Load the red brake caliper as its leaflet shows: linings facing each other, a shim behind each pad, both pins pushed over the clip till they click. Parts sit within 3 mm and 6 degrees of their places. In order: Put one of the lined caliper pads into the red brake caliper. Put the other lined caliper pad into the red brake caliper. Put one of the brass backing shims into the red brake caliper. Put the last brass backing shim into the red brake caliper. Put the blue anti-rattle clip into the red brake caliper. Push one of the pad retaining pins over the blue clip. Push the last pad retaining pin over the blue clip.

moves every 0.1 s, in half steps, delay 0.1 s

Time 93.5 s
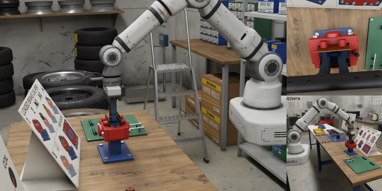C515 R471612596501600500476500597016e546504617

hold
hold
hold
R500482500
R501462502
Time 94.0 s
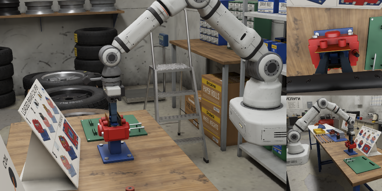C515 R471612596501600500476500597027e546504617

R508446514501500502500
R517440533500500506500
R527442557499500511500
R537450577497500513500
R541458586494498518500
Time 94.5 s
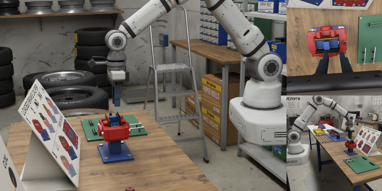C515 R475599604496600499476500597027e554495621

R540462589493498522500
R540462591494500526500
R540464591495500528500
R541466593495500528500
R541468593493500529500
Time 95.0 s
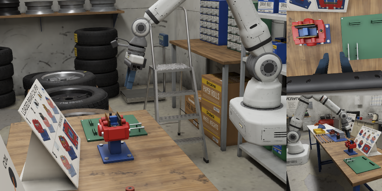C515 R485589628474596493475500597027e575482634

R541470595494500526500
R541472595496500524500
R541476595496500517500
R540480589497500513500
R529490571500500508500
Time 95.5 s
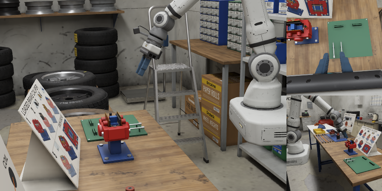C515 R496582652455588487475501597027e594476641

R517498549501500504500
R507504525
hold
hold
hold
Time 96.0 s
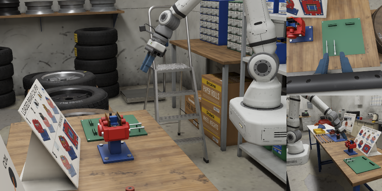C515 R499582661452587487475500597027e597475643

hold
hold
R500504500
R500514500e502514499
R500526500e502528499
R500536500e504540499
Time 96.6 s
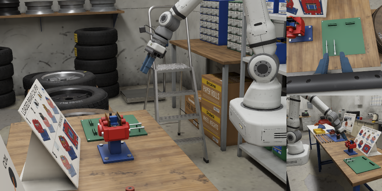C515 R499584660452587487475500597027e596476643

R500544500e500544500
R500554500e494546502
R500554500e494544502
R500548500e498544501
R502542499e502544499
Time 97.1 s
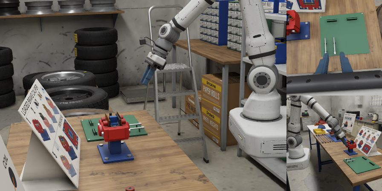C515 R499596660452587487475500597027e596487643

R500542500e502544499
R500544500e500544500
R500544500e500544500
R500542500e502542499
R500542500e502542499
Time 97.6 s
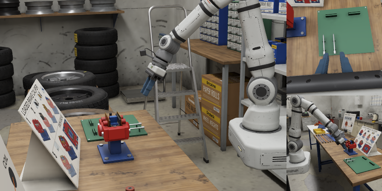C515 R499608660452587487475500597027e596499643

R500544500e500544500
R500544500e500544500
R500542500e502544499
R500542500e502544499
R500542500e502544499
